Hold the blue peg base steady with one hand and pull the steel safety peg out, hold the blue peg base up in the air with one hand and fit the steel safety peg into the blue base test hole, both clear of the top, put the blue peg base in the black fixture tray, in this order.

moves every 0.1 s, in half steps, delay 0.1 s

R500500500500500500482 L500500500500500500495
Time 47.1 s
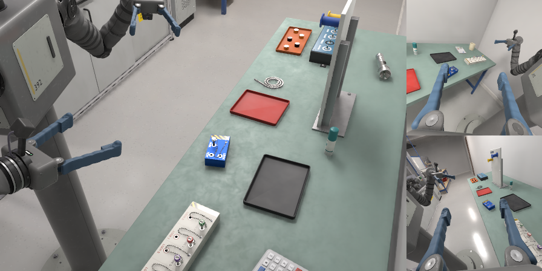C541 R445626397553522582582508444124e365682352 L464628516525522406406481471124e395676592

R513510514497502504500 L511512490504504500500
R533526537491504509464 L529530477513508498490
R555546564484504517500 L552552460522514496500
R572558585480502523477 L567568446531518494495
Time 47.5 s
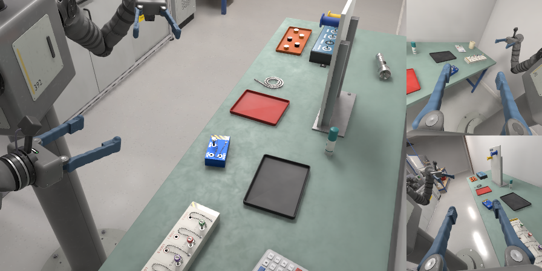C541 R449629401553527580581510443088e367681350 L468631513522527406405483473114e398673595

R580568597477500526500e578462460 L577578439535522494500
R584572601476502529479e601456460 L582584436537522493494e613430523
R587574602472510529500e619452470 L582586436537522493500e622438505
R588572600469516528480e633450481 L582586436539522493495e625448484
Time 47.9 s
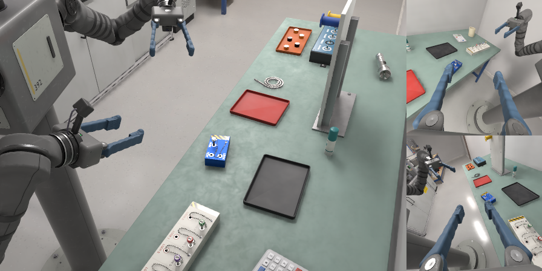C541 R462640416548544576579515441051e381675344 L479644503511543410402490483103e415663599

R588572600467526523500e644454499 L582586436539522493500
R589572597466532516491e650458521 L583586438539522493500
R589572597467534514500 L582588436539522493500
R587572598468532513500e655452550 L580588435539522493500
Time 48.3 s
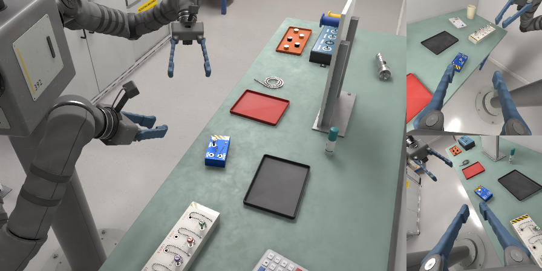C541 R474650430551561561570513430027e398670344 L490655494503558418400495493098e430658595

R587574598470526517500e654434552 L580590435539522493500
R587578598471522518500e652416553 L577590434539522493497
R585584594470520521500e645404561 L573594436539522493497
R585588590471520523500e636402570 L568596434539522493497
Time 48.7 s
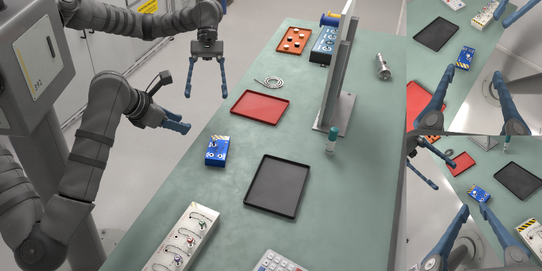C541 R489663447551575542558506419027e427657354 L504671483494574433400499507098e451653580

R575590577473518522500e615408573 L555594440537522493500
R564586560476516520500e593420568 L539588448532520493500
R545570538483512515500e562442550 L522566463523514493500
R527542520 L510540480515508495500
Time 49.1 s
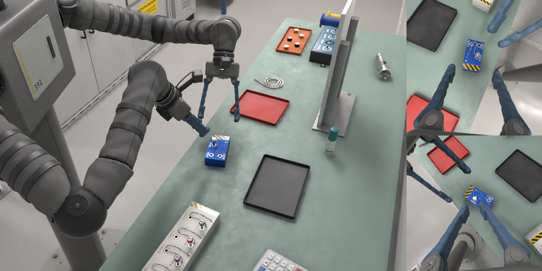C541 R499677457545585527550501413027e443645364 L511685474490585448402499518095e461650567

R513520509 L505518491
hold
hold
hold
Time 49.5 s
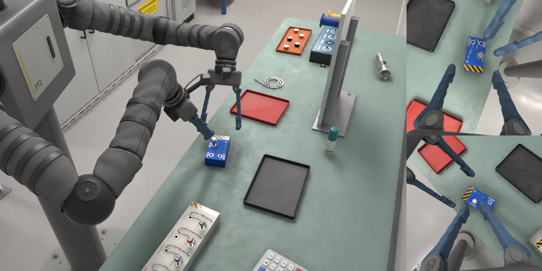C541 R501679458544587525548500412027e445643366 L512687473491587451402500519095e463650565

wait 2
R506512504e504492503 L500512491498500501495
R514526506497500499500e506488504 L499526485498500501489
R523542511e511486508 L499544474
R527552514e510488511 L497552470500500500488
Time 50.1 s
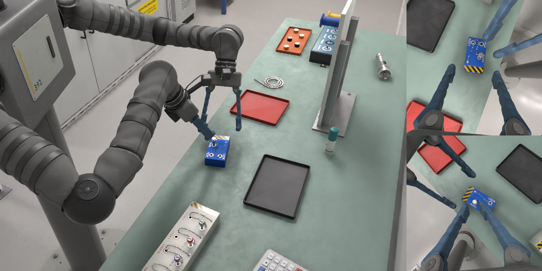C541 R502681459544587524548500412027e446642367 L512689472490586451402500519084e462651563

R526550512e510492511 L495550471
R522542509e507496510 L498542477
R514528506e503498505 L497528484
L498516492
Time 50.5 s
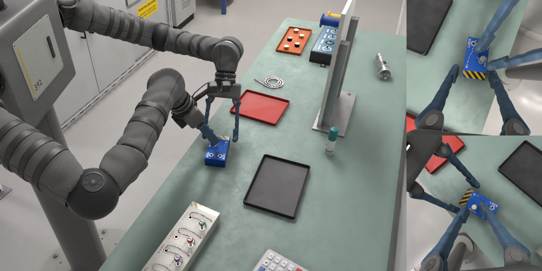C541 R506689461544587523548499412027e447641368 L511696468490586451402500519078e462655560

hold
L499502498500500500460
L500500500500500500460
L500500500500500500460
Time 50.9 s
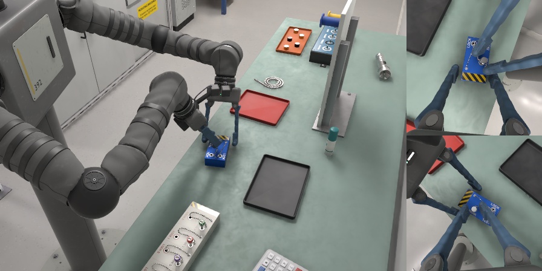C541 R507690461544587524548499412027e448640368 L511698467490586451402500519078e462655560

hold
L500500500500500500460
L500500500500500500490
L500500500500500500490
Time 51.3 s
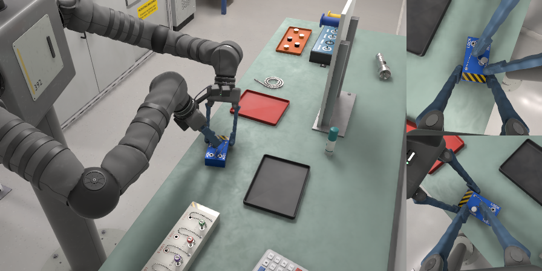C541 R507690461544587524548499412027e447640368 L511698467490586451402500519059e462655560

L500500500500500500490
hold
hold
hold
hold
hold
R500500500500500500474
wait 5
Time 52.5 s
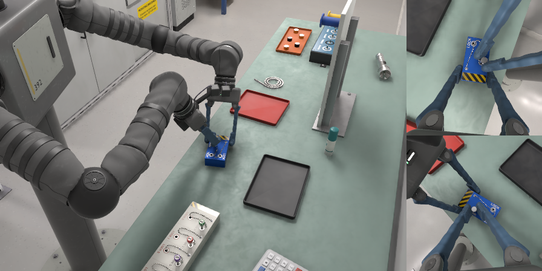C541 R507690461544587524548499412012e447640368 L511698467490586451402500519059e462655560

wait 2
R500488500
R500476500e509472496
R500454500e515448495
R500438500
R499440489
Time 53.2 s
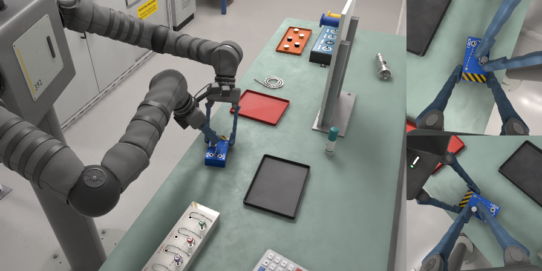C541 R507687461544587524548499412012e448638368 L511698467490586451402500519059e462655560

R497460475 L500500500500500500513
R496482451
R494498436
R494502445
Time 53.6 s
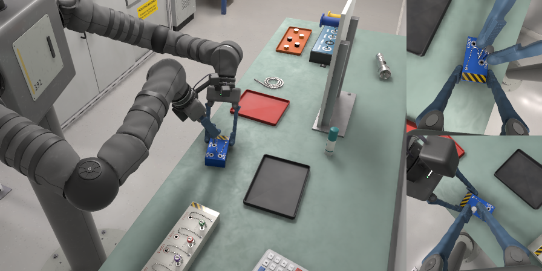C541 R506680457544587524548499412012e447631363 L511698467490587451402500519059e462655560

R497504466
hold
hold
hold
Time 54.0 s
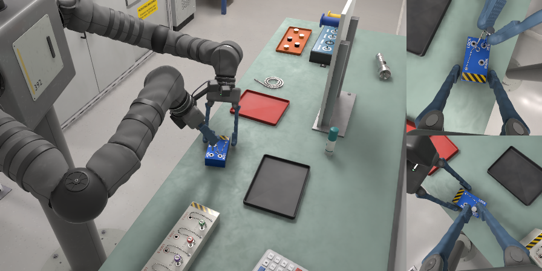C541 R506680451544587524548499413012e445632359 L511698467490586451402500519072e462655560

hold
hold
hold
L496500478
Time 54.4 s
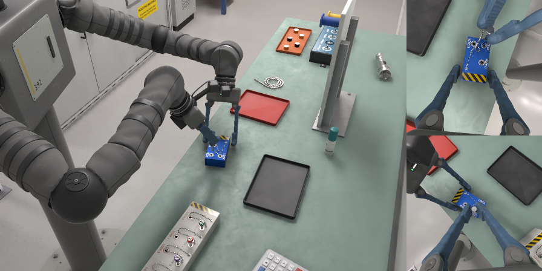C541 R506680451544587524548499412012e445632359 L511698467490587451402500519072e462655560

L492500455
L488500435
L488500435
L490500452
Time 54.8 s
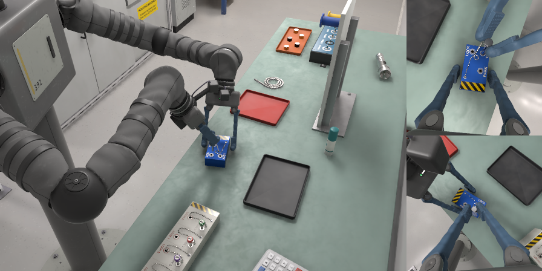C541 R506680451544587524548499412012e445631359 L509698459490587451402500519072e463656555

L495500471
hold
L500500496500500500460
L500500500500500500460
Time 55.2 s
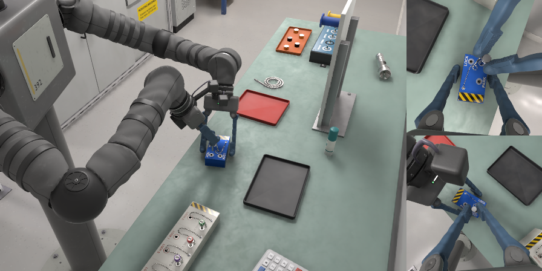C541 R506680451544587524548499412012e445631359 L509698456490587451402500519072e464656552

L500500500500500500460
hold
L500500500500500500460
L500500500500500500490
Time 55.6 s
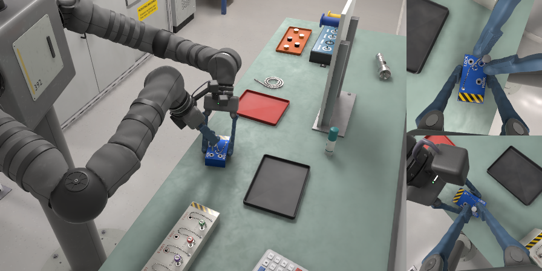C541 R506680451544587524548499412012e445632359 L509698456490587451402500519059e464656552

R500498500 L500498500500500500490
R499486498 L500486500500500500490
R499468498 L500468500
R496438497 L500436500e512476501
R494416496 L501410502
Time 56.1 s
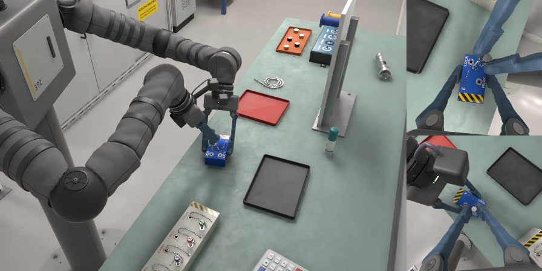C541 R506676451544587524548499412012e445629359 L509695456490587451402500519059e465655552

R494406496 L501398502
R494414496 L501406502
R496446497 L500432500
R497478499
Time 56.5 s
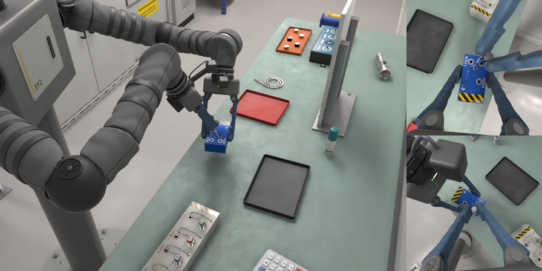C541 R505663450544586524548499412012e447621358 L509681456490587451402500519059e468648553

R498500501
R500504500
hold
hold
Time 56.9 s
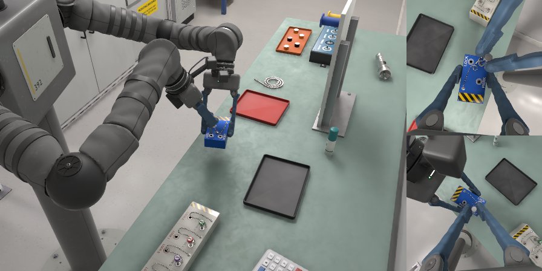C541 R505663450544587524548499412012e447621358 L509679456490587451402500519059e469647553

hold
R500508500
R500514500
R498524501
R498528501
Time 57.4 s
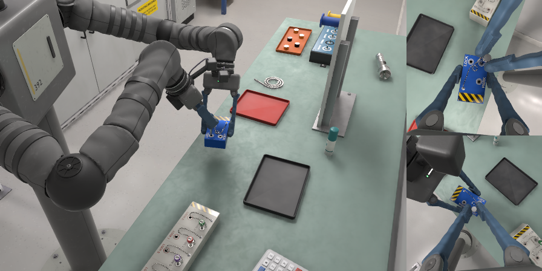C541 R505665450544587524548499412012e446622358 L509679456490587451402500519059e469647553

R498530501
R500530500
R500530500
R500528500
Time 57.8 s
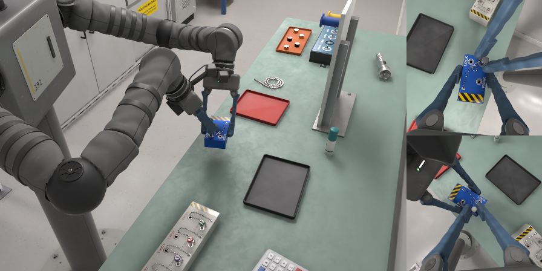C541 R505669450544587524548499413012e446625358 L509679456490587451402500519059e469647553

R499522498
hold
hold
hold
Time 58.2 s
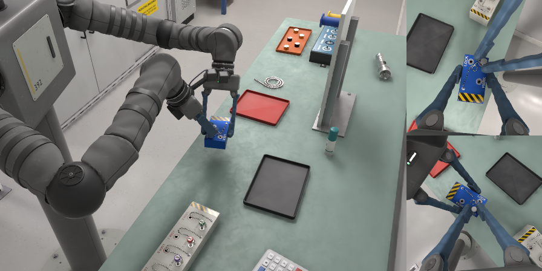C541 R505672450544586524548499412012e445626358 L509679456490587451402500519059e469647553

R500504500500500500512
hold
hold
hold
R497496499
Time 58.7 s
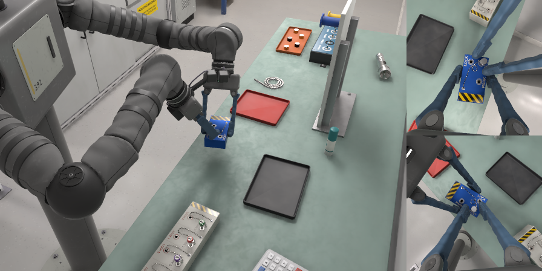C541 R505672450544586524548499412025e445627358 L509679456490587451402500519059e469647553

R488478493
R473456484 L502498499500498500500
R453436467 L517498490500486500500
R434428450500500500512 L533498477500472500500
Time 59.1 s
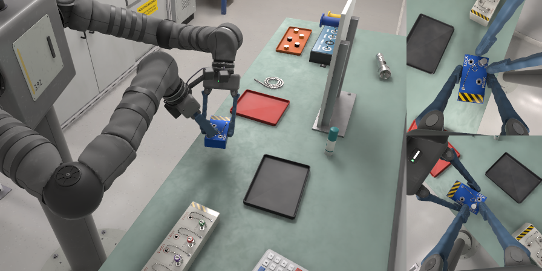C541 R502667448544586524548499412025e444624355 L509679455491586451402500518059e469647552

R418436435 L548498466500460500500
R408446424499500503524 L557496457500452500500
R405456422 L562496454500450500500e506514448
R409462422499500503520 L564498454500448500500
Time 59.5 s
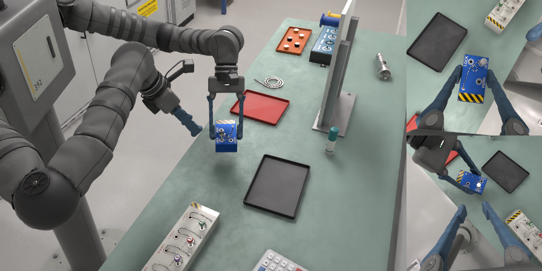C541 R488658438544586524548499412049e435618344 L517679450502587450400499495059e469649547

R421470434 L564500454499448498500
R437478448 L562500453499446498500e512490452
R459486466 L562502454499446498500e518474458
L562502454500446500500e523460460
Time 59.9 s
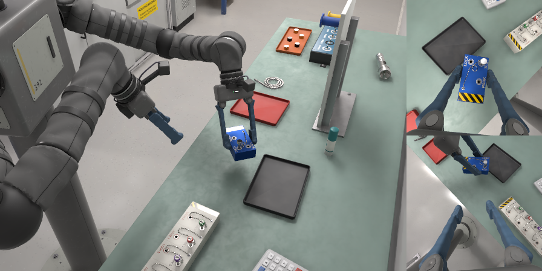C541 R478654429544586524548499412060e425616335 L527680442516587452406499467059e471649538

L562504454500446500500e523454456
L563506456500448500500e523450451
L563508456501448497500e520448446
L561510457501448497500e520446439
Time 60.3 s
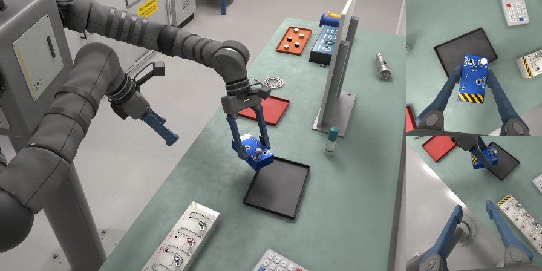C541 R477653428544587524548499412060e425616335 L537681435528587459418499442059e474642531

L561512457501446497500e515444430
L560514458499446498500e513444421
L559520461499446498500e507448412
L556528464499448498500e500452407
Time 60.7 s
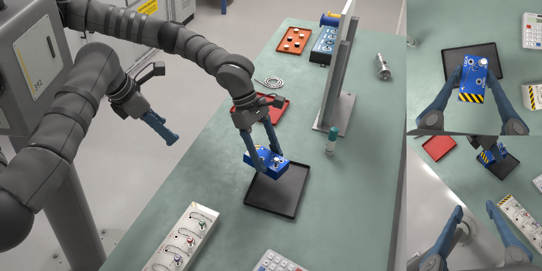C541 R477653428544587524548499412060e425615335 L546684428538587469438499421059e476634519

L548540470501452497500e492468409
L536552478501458497500e487482418
L523556487502470499500e486496438
L513552494e488504461
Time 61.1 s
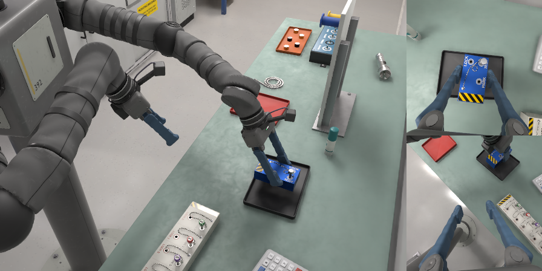C541 R477653428544587524548499412060e425615335 L552692424545587479458500409059e475630506

L506536499e493506481
Le497504495
hold
hold
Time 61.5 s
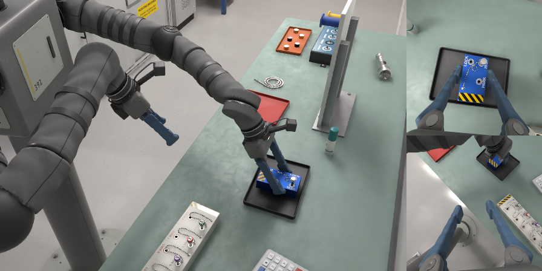C541 R477653428544587524548499412060e425615335 L553697424546587480461500408059e474631503

L498498501500500500500
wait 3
L500502500500500500519
hold
hold
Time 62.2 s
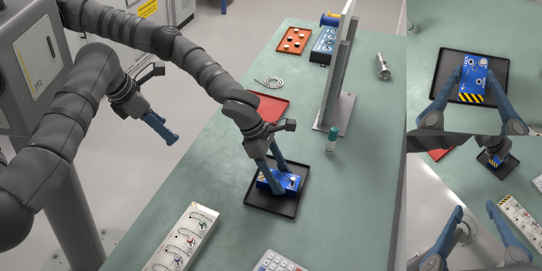C541 R477653428544587524548499412060e425616335 L553697424546587480461500408059e474631503

hold
hold
hold
L498496501
L491478504501500502500
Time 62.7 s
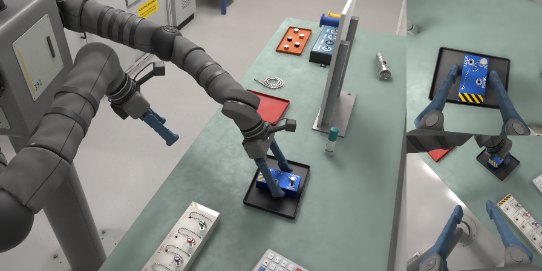C541 R477653428544587524548499412060e425616335 L553697424546587480461500408078e474631503

L484456508502500504504
L471426514503500505500
L459406517501500506513
L450392520502500508500
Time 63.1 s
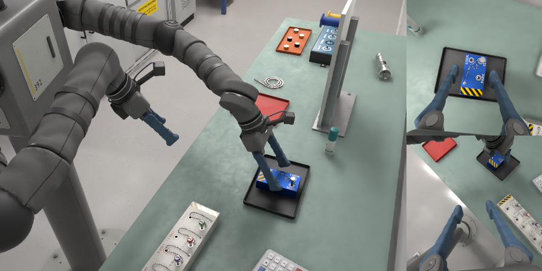C541 R477653428544587524548500412060e424616335 L549688425545587481461500408085e476626508

L445390524502500508515
L449400522504500509500
L456418519
L470446512
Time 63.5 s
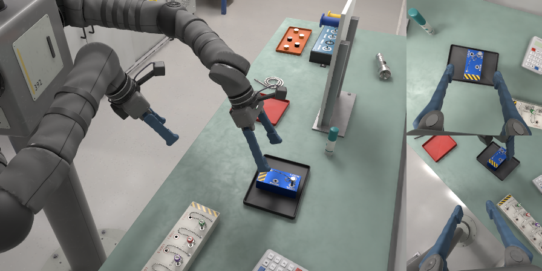C541 R477653428544587524548500412060e424616335 L542672429542589482461500408100e479616516

hold
L493490503
hold
hold
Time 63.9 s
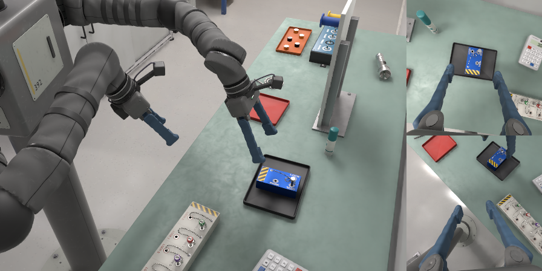C541 R477653428544587524548500412060e425616335 L540669429541590483461500408100e479613517

hold
hold
hold
hold
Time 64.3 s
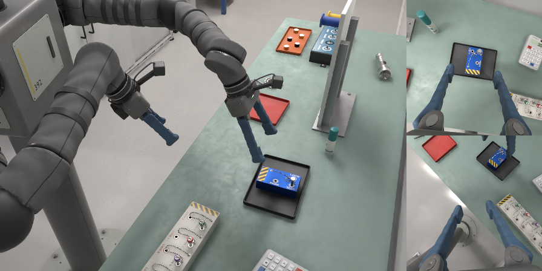C541 R477653428544587524548499412060e425616335 L540669430541590483461500408100e479613517

hold
hold
hold
hold
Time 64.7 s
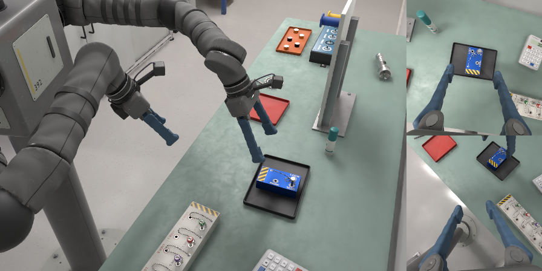C541 R477653428544587524548499412060e425616335 L540669430541590483461500408100e479613517

done
